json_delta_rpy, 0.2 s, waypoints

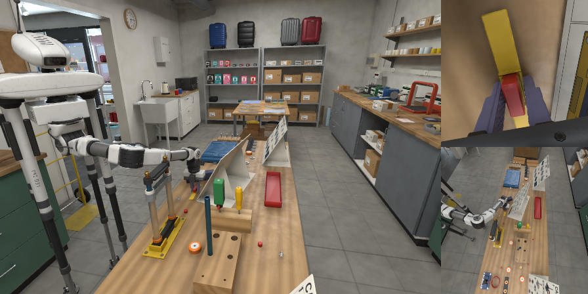R 538 455 14, 1 -1 -100, 86 50 0, 23. Base. Camera 1414 -251 685, -65 68 -35, 73 68 -3

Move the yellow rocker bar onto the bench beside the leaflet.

{"arm": {"position": {"x": 0.4, "y": 0.4, "z": -0.2}, "rotation": {"roll": 0.2, "pitch": 0.6, "yaw": 0.0}, "grip": 0.33}, "base": {"forward": -0.3, "left": 0.1, "turn_left": 0.0}}
